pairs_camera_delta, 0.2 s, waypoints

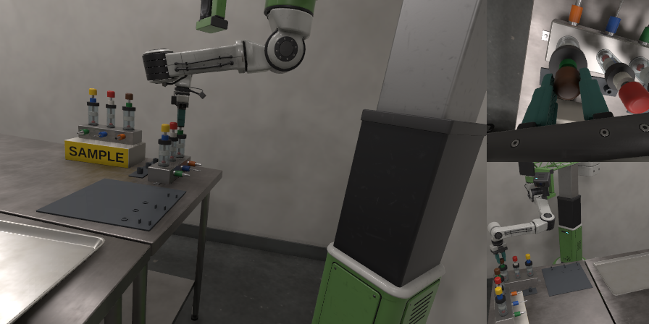R -281 -176 1191, -12 96 24, 30 27 -91, 30. Base. Camera 373, 12 -96 -24

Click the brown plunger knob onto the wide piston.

position x=+0 y=+3 z=+1 rotation rx=+0.2 ry=+0.2 rz=+0.5 grip=+27 | base forward=+0 left=+0 turn_left=+0.0
